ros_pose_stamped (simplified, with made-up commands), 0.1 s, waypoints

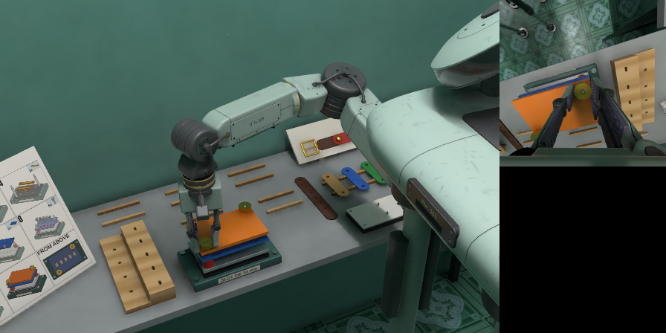R 449 411 901, 0 1 -100, 17 99 1, 27. Base. Camera -557 571 1774, 80 -21 -57, -29 -96 -5
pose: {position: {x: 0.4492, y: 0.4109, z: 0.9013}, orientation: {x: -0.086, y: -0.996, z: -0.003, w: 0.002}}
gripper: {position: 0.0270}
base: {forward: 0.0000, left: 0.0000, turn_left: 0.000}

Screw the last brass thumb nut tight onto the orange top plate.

pose: {position: {x: 0.4499, y: 0.4114, z: 0.9014}, orientation: {x: -0.328, y: -0.945, z: 0.000, w: 0.003}}
gripper: {position: 0.0156}
base: {forward: -0.0003, left: -0.0002, turn_left: 0.000}
